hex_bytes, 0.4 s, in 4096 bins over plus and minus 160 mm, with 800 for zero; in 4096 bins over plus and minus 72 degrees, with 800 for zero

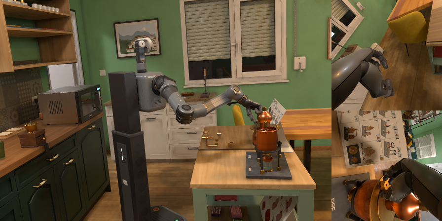R 504 458 1771, 19 87 -46, 92 1 40, 25, tips 16 27 124, 25 68 125, 6 68 124, -13 41 58. L -43 407 2619, 0 100 0, -81 0 -59, 17, tips 17 -23 108, 26 -69 109, 6 -44 75, -13 -40 67. Base. Camera 1464, -2 20 98, 100 8 0

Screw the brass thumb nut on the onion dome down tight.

8087DB8145F2822433BBB80F7E9800800800800800800800801800832800800800800800800D32800800800800800800800800800800800800800800800
